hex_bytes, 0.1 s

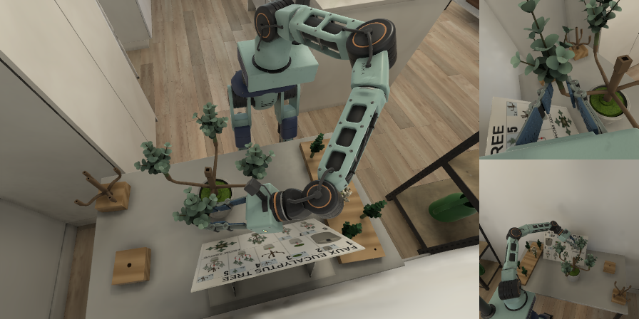R -89 564 165, -86 51 3, 4 0 100, 31. Base. Camera 843, -3 86 51, 100 3 0

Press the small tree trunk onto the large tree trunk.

8227F76EB80E7E880EC71800800800
